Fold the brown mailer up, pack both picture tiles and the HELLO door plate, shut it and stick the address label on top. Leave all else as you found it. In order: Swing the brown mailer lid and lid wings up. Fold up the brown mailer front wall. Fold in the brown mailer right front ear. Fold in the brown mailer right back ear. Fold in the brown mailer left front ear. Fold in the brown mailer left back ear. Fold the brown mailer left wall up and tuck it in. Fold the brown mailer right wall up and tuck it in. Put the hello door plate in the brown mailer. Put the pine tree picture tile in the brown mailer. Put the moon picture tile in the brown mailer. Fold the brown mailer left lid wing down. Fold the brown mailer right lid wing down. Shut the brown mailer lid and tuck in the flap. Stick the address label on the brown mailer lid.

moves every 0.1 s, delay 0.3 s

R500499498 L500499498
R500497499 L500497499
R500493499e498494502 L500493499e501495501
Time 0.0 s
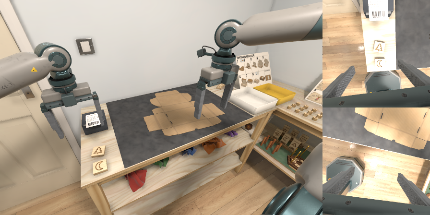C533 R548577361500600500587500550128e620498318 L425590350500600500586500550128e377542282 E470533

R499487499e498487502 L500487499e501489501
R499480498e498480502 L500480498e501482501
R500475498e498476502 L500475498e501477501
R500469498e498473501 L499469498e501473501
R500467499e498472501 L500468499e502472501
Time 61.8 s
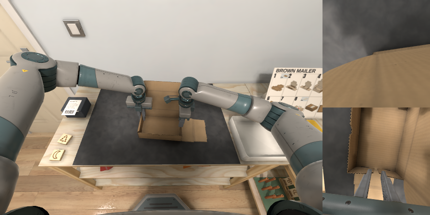C551 R527664354499600501508499600028e605602322 L472674368499600501600501492009e406565337 E499552

R509483498499510499500
R513481498500520500500
R516481499500529500500 L499517498
R518487498500534500500
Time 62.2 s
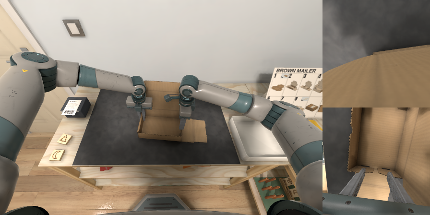C551 R527662353500600500510500600064e605601322 L472674368500600501600501491008e406565337 E499552

R519492499500536500500
R519493499500536500500e516494493
R520493499499536500500e518488496
R520493499499536500500e517489495 Le504508500
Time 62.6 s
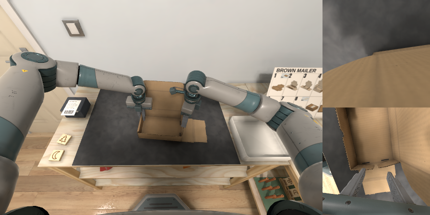C551 R533655352500600501543500590064e609600319 L472674368499600501600501492009e405565336 E499552

R520494499499536500500
R519495499500536500500
R522505498500535501500
R525518499499534502500
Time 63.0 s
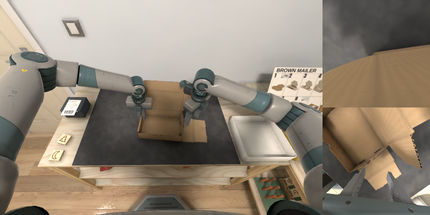C551 R540653352500600500578500562064e615598317 L472674368499600501600501492009e405564336 E499552

R529536498499531503500
R529547498499528505500
R526548498500523505500
R522541498500518504500
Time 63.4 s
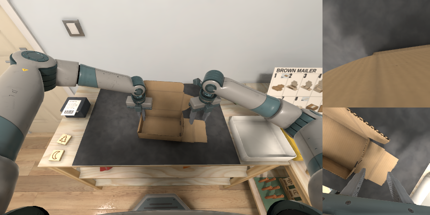C551 R547654351499600500596501529064e621600311 L472674368499600501600501491009e406564336 E499552

R513525499500510502500
R506512500
R500503501500501500500
hold
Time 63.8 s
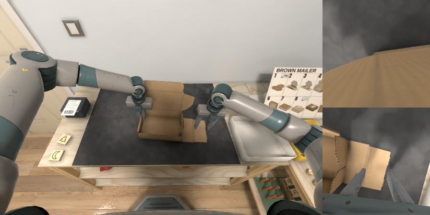C551 R557671350493600500600507497064e628606299 L471674368499600501600501491009e405564336 E499552

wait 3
R498500501
hold
R498501502
hold
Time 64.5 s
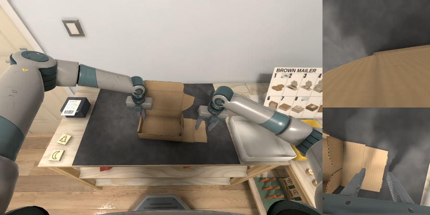C551 R558673350492600500600508495064e629607297 L471674368499600501600501492009e406564336 E499552

R499500501
hold
R499500500
R500506500
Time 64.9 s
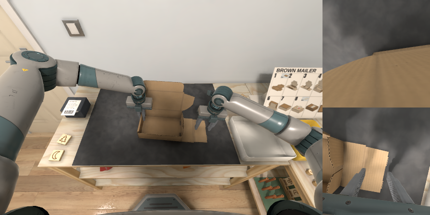C551 R558673351492600500600508495064e629607298 L471674368499600501600501491009e406564336 E499552

R501513499
R501515499
R500511499500501500500
R499507500
R498505501
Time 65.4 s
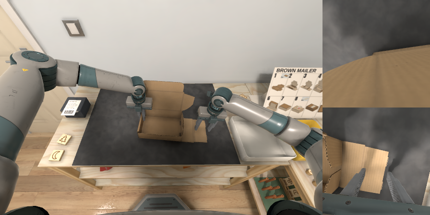C551 R558676350492600500600508495064e629607297 L472674368499600501600501491009e406564336 E499552

R496504501
R493502501
R490502501
R487502502
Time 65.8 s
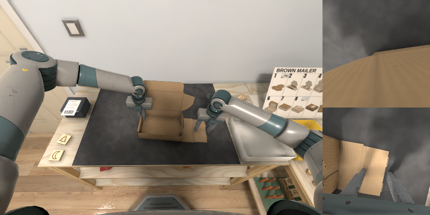C551 R558678350493600500600508494064e628609296 L471675368499600501600501491009e406564337 E499552

hold
R492502501
hold
hold
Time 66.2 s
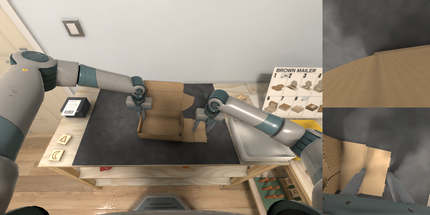C551 R556678351494600500600506494065e626610298 L471675368499600501600501492009e405564337 E499552

R495501500505500502500
R495500501510500502500
R495499501514500501500
R494498501515500501500
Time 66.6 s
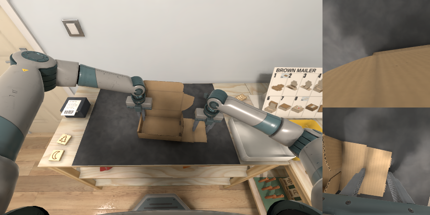C551 R555678351494600501600506493065e625610298 L471675368499600501600501492009e405564337 E499552

R494496501515502501500
R494494502514504502500e508502487
R492488502512507502500
R490481503510508504500
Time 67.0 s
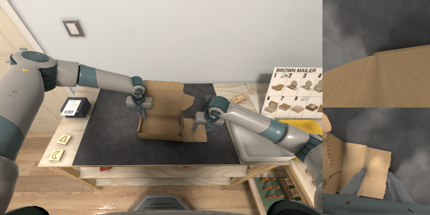C551 R555678351495598517600506493065e628611294 L471675368499600501600501491009e405564337 E499552

R483467503506506508500
R474455504502503512500
R463448504499499515500
R456449504497497516500
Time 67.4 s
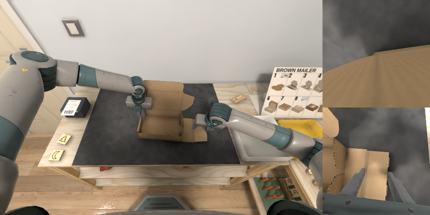C551 R554673351496595531599509486066e630611290 L471674368499600501600501491009e405564337 E499552

R450455504495495516500
R447464503494493515500
R449475503494493512500
R459484503496494508500e480501521
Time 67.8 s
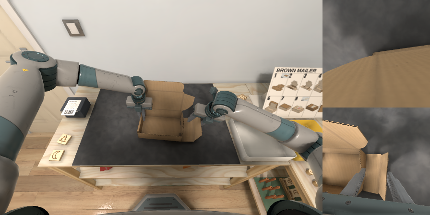C551 R543656352481594529596524486064e630609294 L471674368499600501600501491009e406564337 E499552

R489495501496496501500
R522504498495497495500
R547509496491497489500
R557509496489497485500
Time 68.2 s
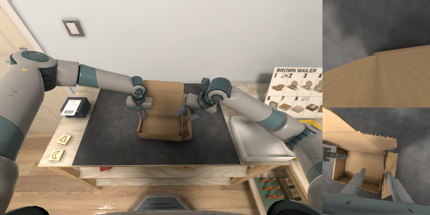C551 R527647353467592521593535491064e623609302 L472674368499600501600501491009e406564336 E499552

R559504501493499486500
R560500507500500488500
R563502512507502492500
R564506514512502496500
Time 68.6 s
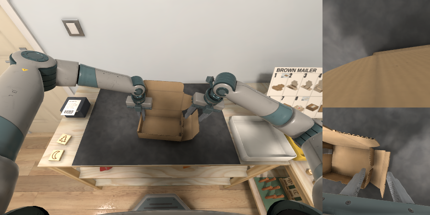C551 R542649352479597510597522492064e626604303 L471674368499600501600501491009e405564336 E499552

R558508514513502498500
R548507512511501499500
R529504509507501499500
R513502505
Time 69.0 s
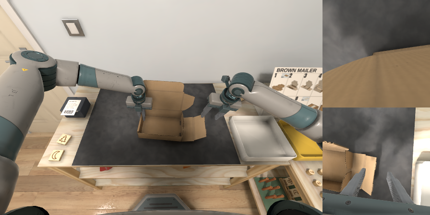C551 R565651356488597519599514491064e638597295 L471674368499600501600501491009e406564336 E499552

hold
hold
R499500500
R499503499500500500506
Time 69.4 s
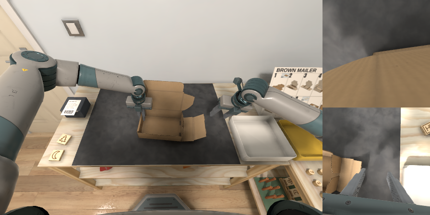C551 R575652359488596527599514492064e646593285 L471674368499600501600501491009e405564336 E499552

R499517498500500501500
R498532497501500502500
R495543498501500504500
R489540500501500504500e494516494
R477515502500500499500
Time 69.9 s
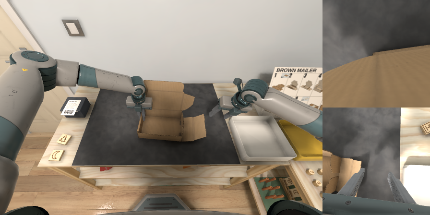C551 R575654358488596527599515491070e646594284 L471674368499600501600501491009e405564336 E499552

R466485503499500492500
R458464505499500487500
R453460505499500485500
R448466505499500488500
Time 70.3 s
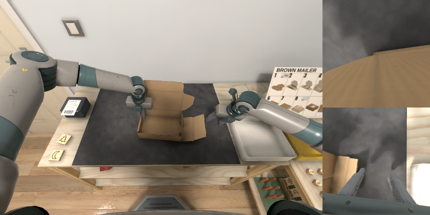C551 R571667358485595527598518491070e644599283 L471674368499600501600501491009e405564336 E499552

R445475506499500492500
R443486505
R445497505e450510533
R451510505e457512523
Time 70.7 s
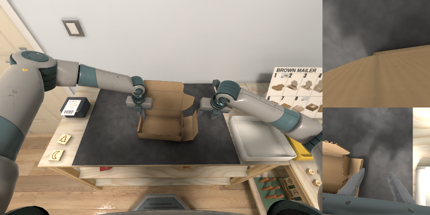C551 R556654359499596527600503491069e629603300 L471674368499600501600501491009e406564336 E499552

R459521504e465514513
R471532503
R480537502498500500500
R490538501491500501500
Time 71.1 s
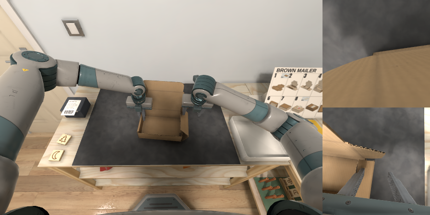C551 R538652361503596526600500491069e612607313 L472675368499600501600501491009e406564336 E499552

R495533500484500502500
R500530500480500501500
R501526500481500501500
R500514501488500501500
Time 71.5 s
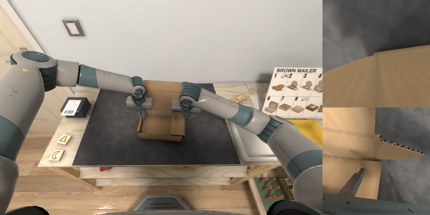C551 R529662362503597525600500491070e604613314 L472675368499600501600501491009e406564336 E499552

hold
hold
R501500500
hold
